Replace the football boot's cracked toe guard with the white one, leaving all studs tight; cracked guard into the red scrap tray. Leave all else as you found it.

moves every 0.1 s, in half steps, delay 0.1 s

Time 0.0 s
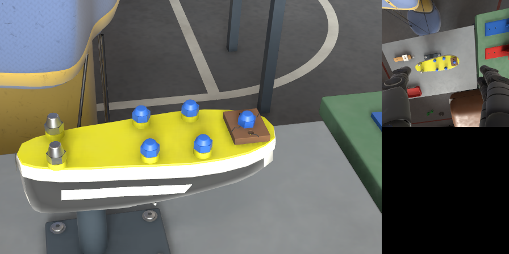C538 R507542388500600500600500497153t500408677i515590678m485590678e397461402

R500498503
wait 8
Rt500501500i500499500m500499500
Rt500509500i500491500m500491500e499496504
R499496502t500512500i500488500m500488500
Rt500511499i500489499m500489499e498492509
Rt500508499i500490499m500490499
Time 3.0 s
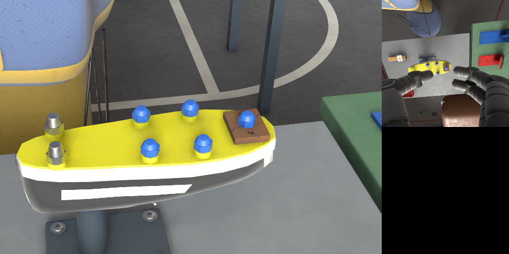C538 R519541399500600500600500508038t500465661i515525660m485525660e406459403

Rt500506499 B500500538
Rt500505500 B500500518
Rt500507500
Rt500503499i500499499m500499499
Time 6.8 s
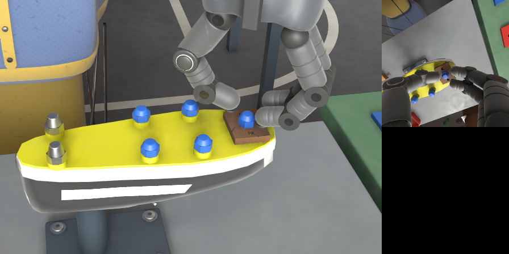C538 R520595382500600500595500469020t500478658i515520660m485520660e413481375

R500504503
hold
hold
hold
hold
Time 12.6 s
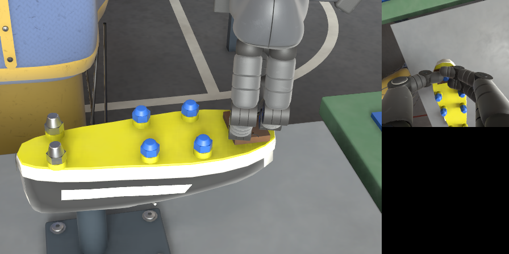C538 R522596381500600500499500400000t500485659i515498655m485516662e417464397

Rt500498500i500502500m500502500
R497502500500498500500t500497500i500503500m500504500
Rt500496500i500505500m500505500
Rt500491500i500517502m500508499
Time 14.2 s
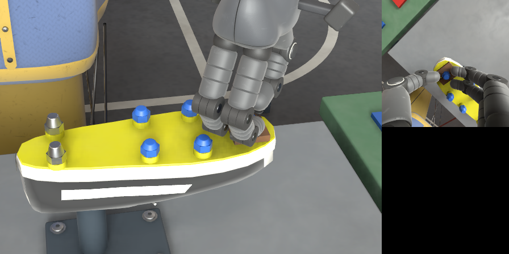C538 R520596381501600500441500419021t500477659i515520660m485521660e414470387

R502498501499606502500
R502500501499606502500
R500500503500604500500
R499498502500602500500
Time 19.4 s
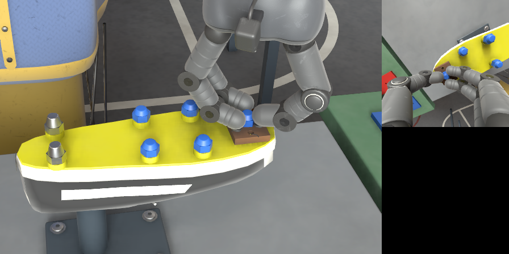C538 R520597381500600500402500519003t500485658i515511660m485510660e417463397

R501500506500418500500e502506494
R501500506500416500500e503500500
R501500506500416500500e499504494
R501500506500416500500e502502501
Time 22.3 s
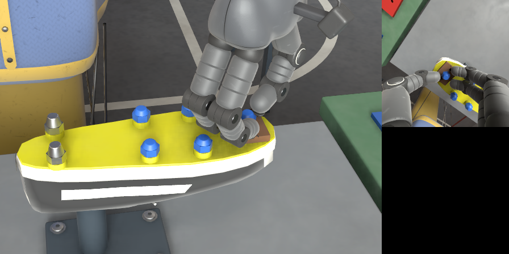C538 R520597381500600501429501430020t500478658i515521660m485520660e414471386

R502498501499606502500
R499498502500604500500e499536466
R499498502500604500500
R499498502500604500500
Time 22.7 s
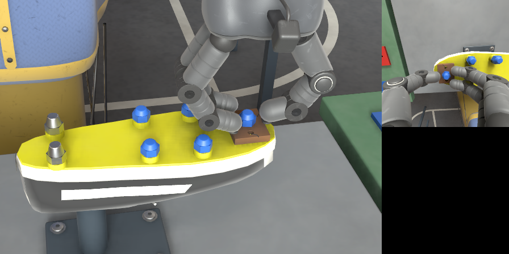C538 R520597381500600500401500511020t500478658i515521660m485520660e413480377

R499500502499604502500
R500498503499604502500
R500498503500602500500e504534475
R500498500500602500500
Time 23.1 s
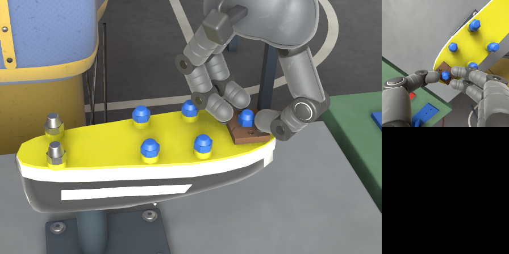C538 R520597381500600500429500570020t500478658i515521660m485520660e413487371

R499498502500600500500
R499500502500600500500
R499498502499600502500
R499498502499598502500e506528487
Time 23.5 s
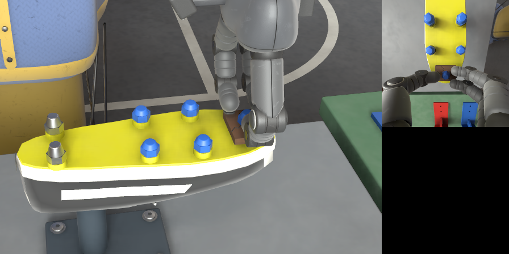C538 R520597381501600500495500600020t500478658i515521660m485520660e412494366

R499498504500596500500e502508497
R499498504500592500500e499492504
R499496504500590500500
R500498503500588500500e500516490
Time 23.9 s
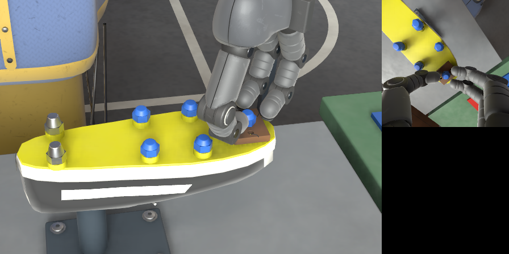C538 R520597381500600500562500579020t500478658i515521660m485520660e413496365

R500500500500588500500e499496502
R499498502500588500500e499492504
R498496506500588500500
R498498503500588500500e498508496
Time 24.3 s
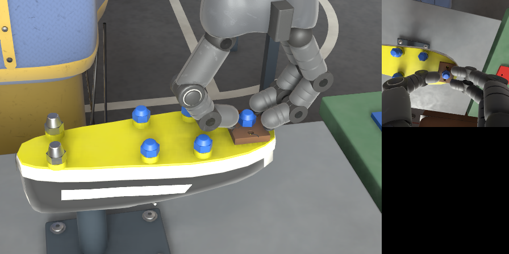C538 R519597381500600500598500518020t500478658i515521660m485520660e413497364

R499500502500586500500e497482510
R499498504500576500500e496456525
R499498504500560500500t500505500i500495500m500495500e496450530
R499496504500538500500e496462525
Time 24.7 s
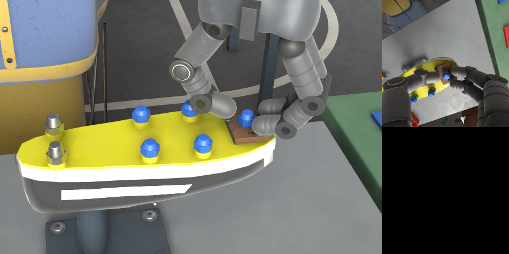C538 R519597381500600500592500460020t500478658i515521660m485520660e413489369

R500498503501516498500i500495499m500495500e496482512
Rt500503500i500495499m500495500
Rt500503500i500495500m500495500
R499498502500500500500t500503500i500495500m500495500
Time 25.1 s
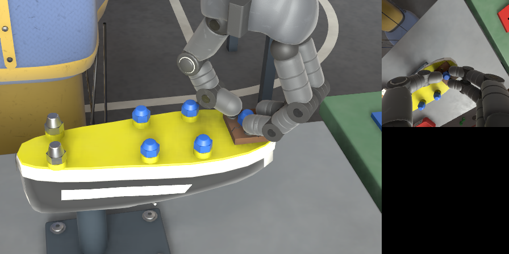C538 R519597381500600500586500449010t500483658i515515660m485515660e412487371

Rt500499500i500495500m500495500
R500498503498492499500i500495500m500495500
R499498502498466499500t500501499i500499499m500500499
R499498502500436500500t500504498i500499498m500499498
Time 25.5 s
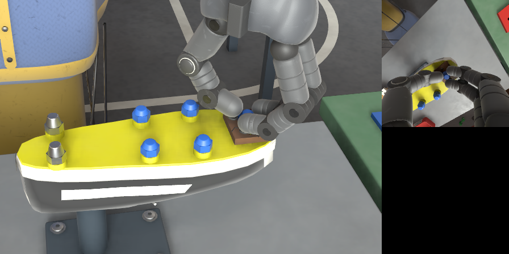C538 R519597381500600500587500451004t500484659i515511661m485510660e412487371

R497498500500414500500t500505497i500497497m500498498e503470525
R497498500500402500500t500504498m500498499
R500498500500398500500t500504498i500495498
R500498500500396500500t500504499m500497499e507466533
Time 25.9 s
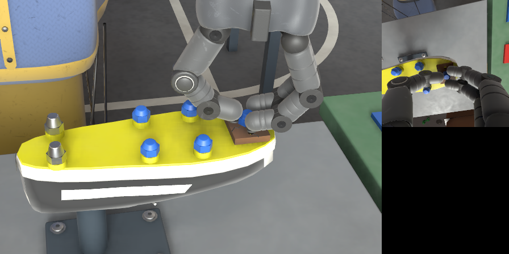C538 R519597381500600500599500515003t500486657i515512660m485510659e412479377

R500498500500396500500
R502498501498396499500e507464539
R502500501500394500500i500494497
R502500501500394500500
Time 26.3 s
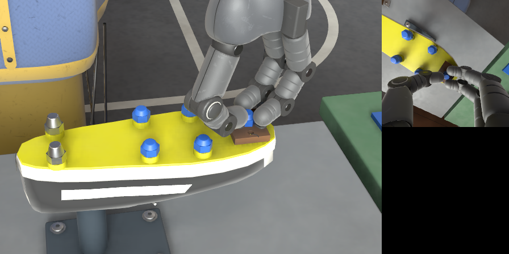C538 R519596380500600500560500580003t500486658i515512661m485510660e414471386

R502500501500394500500e510468542
R502500501498392499500
R500500503498394499500e514468547
R500500503500400500500
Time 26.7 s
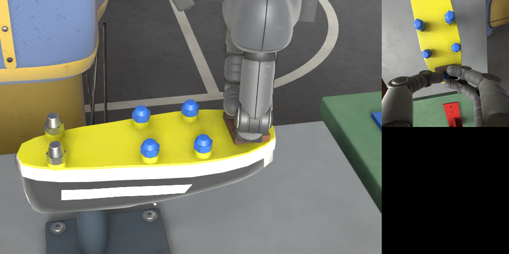C538 R520596380500600500496500600003t500486658i515512661m485510660e415465393

R500500503500410500500e507494513
R500500503500414500500e499510489
R500500503500414500500e501506493
R500500503500416500500e501504496
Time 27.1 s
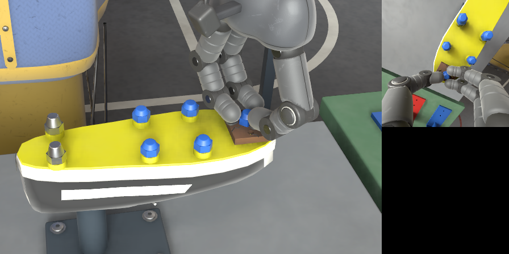C538 R520596381500600500433500574003t500486658i515512661m485509660e416463397

R500500503500416500500e501504496
R499500504500416500500e499508489
R499500504500416500500
R499500504500416500500e501504496
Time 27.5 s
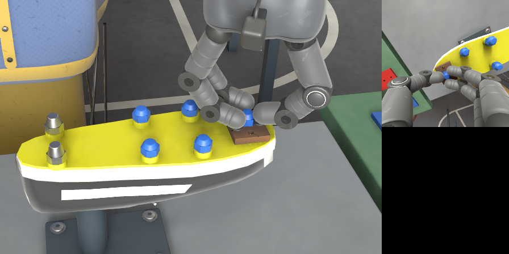C538 R521596381500600500402500521003t500486658i515512661m485509660e417463397

R499500504500416500500e501502498
R498500503500414500500e499506492
R498500503500416500500e499506492
R498500503500416500500e499506492
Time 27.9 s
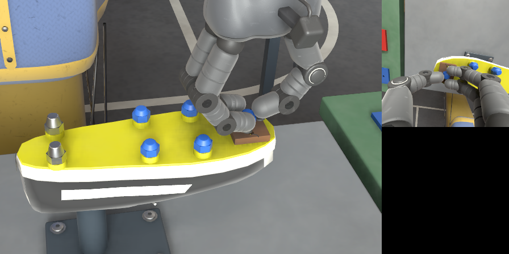C538 R520596381500600500412500453003t500486658i515512661m485509660e416463397

R498500503500416500500e501502496
R498500503500414500500e501502498
R498500503500414500500e500502497
R498500503500416500500e500502497
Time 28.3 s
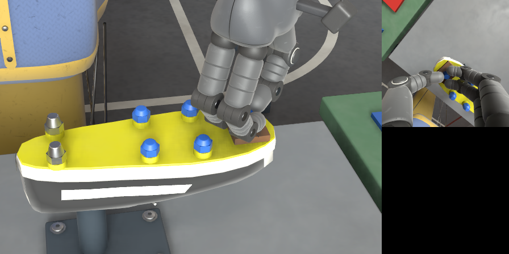C538 R520596382500600500449500414003t500486658i515512661m485509660e416462398

R498500503500424500500e502500501
R499500502500436500500t500503499i500496498m500498499e499508492
R499500502500460500500t500501500i500499500m500499500
R499500502500482500500t500499500i500501500m500501500
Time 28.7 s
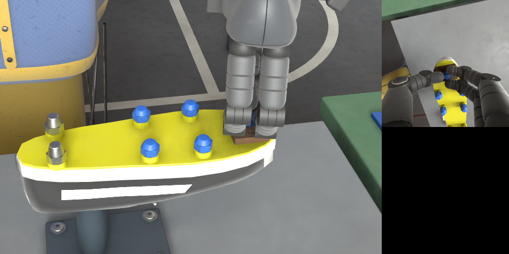C538 R520596382500600500502500400003t500486658i515512661m485509660e416462398

Rt500497500i500503500m500503500
R500500503t500496500i500504500m500504500
Rt500495500i500506500m500506500
Rt500495500i500507499m500511500
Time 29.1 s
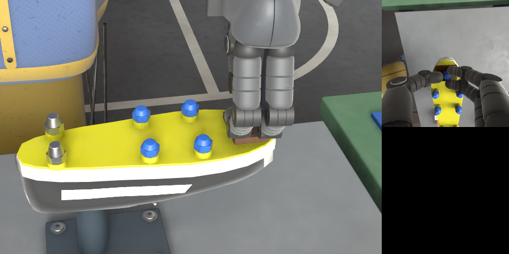C538 R520597382500600500510500401009t500482658i515515661m485512659e416462398

Rm500508500
Rm500505501
Ri500501500
hold
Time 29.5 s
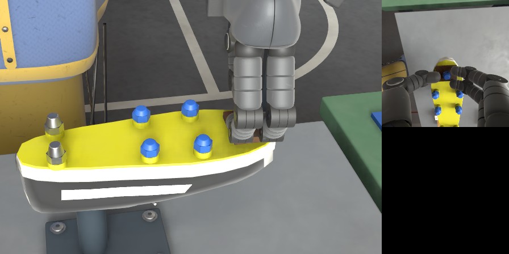C538 R520596382500600500510500401020t500478658i515521660m485521660e416462398

R499498502500506500500t500500501
R502498501500532500500
R502498501500562500500
R502498501500586500500
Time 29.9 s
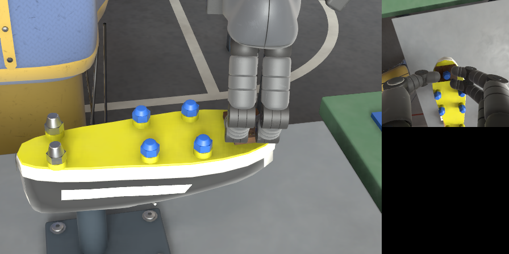C538 R520596382500600500487500401020t500478659i515521660m485521660e415465394

R500498500500600500500
R502498501500608500500
R502498501500608500500
R502498501499608502500
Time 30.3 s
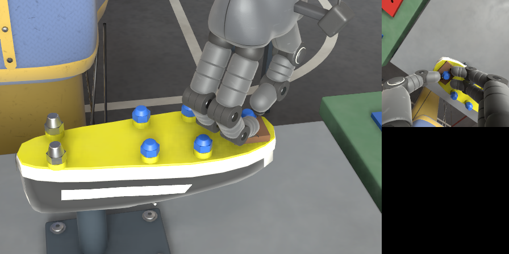C538 R520596381500600500428500430020t500478659i515521660m485521660e414470387

R499498502499606502500
R500498503500604500500
R500498500500602500500
R500500500500604500500e504536470
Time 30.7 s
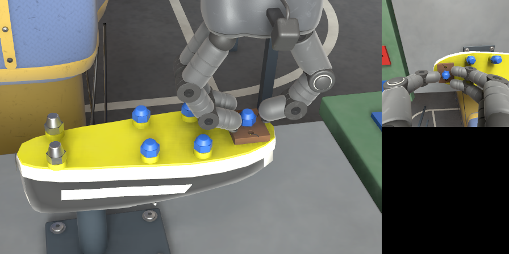C538 R520596381501600500400501500020t500478659i515521660m485521660e413479378

R500500503499604502500
R500498503499604502500
R500498503500604500500
R499498502500602500500
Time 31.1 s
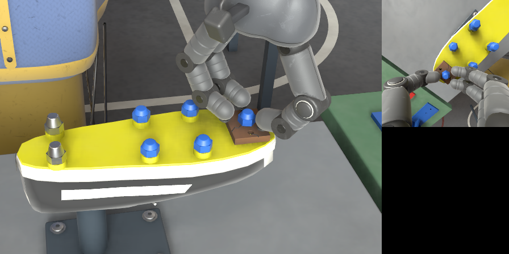C538 R520596381500600500429500570020t500478659i515521660m485521660e413486372

R499498502500602500500e503532480
R499498502500602500500
R499498502499598502500
R499498502499594502500
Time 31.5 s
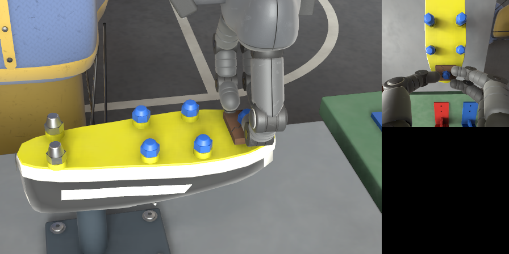C538 R520596381501600500495500600020t500478659i515521660m485521660e412494367

R500500503500592500500e502516491
R499498504500590500500e498494503
R498496503500594500500
R499496504500598500500e501512493
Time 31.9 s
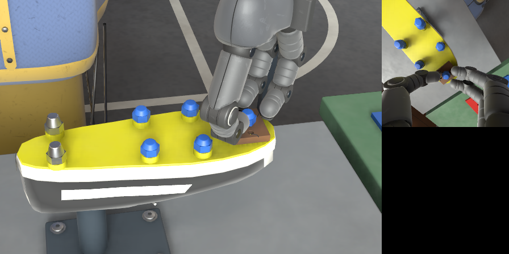C538 R520596381500600500559500581020t500478659i515521660m485521660e413496365

R499500502500594500500e500494503
R499498502500592500500e500494503
R499498504500590500500e499508494
R499500504500588500500e499498502
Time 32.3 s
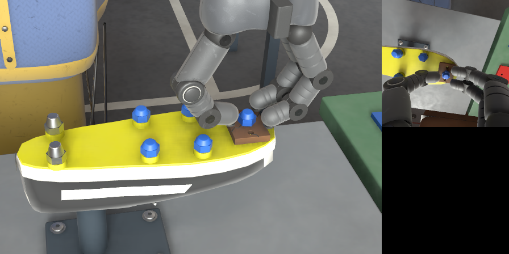C538 R519596381500600500599500517020t500478659i515521660m485521660e413497365

R499498502500588500500e498496503
R499496504500582500500e495488506
R499498504500572500500t500501500m500499500e495466519
R499498504500552500500t500505500i500495500m500495500e496456527
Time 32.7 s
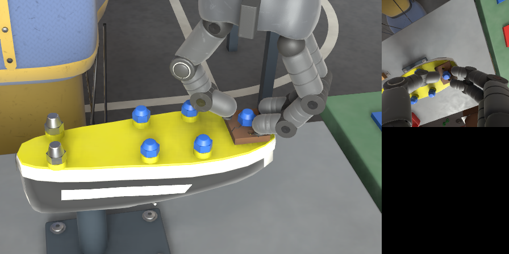C538 R519597381500600500591500458020t500478659i515521660m485521660e413492367

R500498503500528500500e495470519
R500498500500512500500t500504500i500495500m500495500
Rt500503500i500495500m500495500
Rt500503500i500495500m500495500
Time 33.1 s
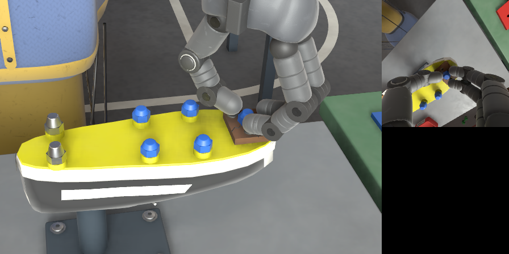C538 R519596381499600500584500446009t500483659i515515660m485515660e413488370

Rt500503500i500495500m500495500
Rt500499500i500495500m500495500
R500498503498484499500t500498499i500495500m500495500
R499498502500456500500t500501499i500499499m500499499e497484510
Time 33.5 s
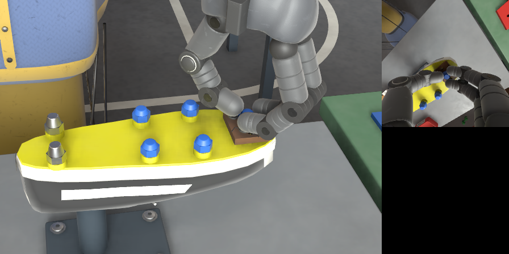C538 R519596381500600500586500450004t500484659i515511661m485509661e412488370

R499498502500428500500t500504498i500499498m500499498
R497498500500408500500t500506498i500497498m500498498e499468524
R497498500500398500500i500496498
R500498500500396500500i500495498m500497499e502466530
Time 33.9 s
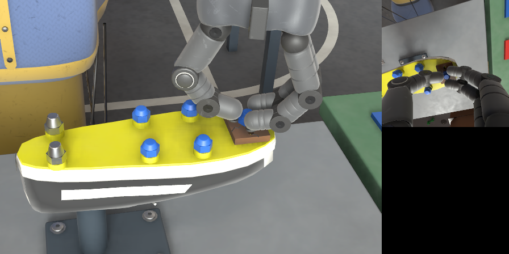C538 R519596381500600500600500509003t500486658i515512661m485509660e412481376

R500500500500396500500t500504498i500494497
R500500500500396500500e504466534
R500500500500396500500
R502500501500394500500e507466539
